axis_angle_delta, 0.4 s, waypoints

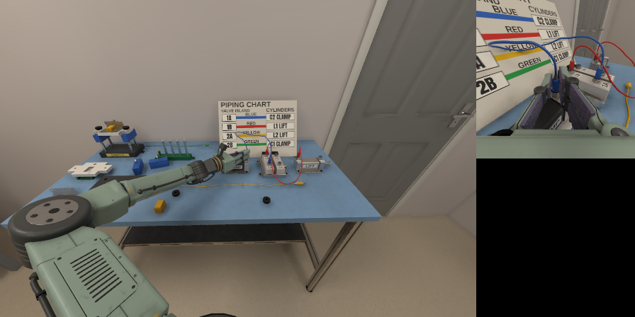R 829 -234 89, 41 -91 -9, -91 -41 0, 11. Base. Camera 241 -25 488, 79 -24 -57, -29 -96 0

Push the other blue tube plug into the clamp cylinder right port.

position: 0.1 0.0 0.1; gripper: 2.6
base: 0.0 0.0 0.0
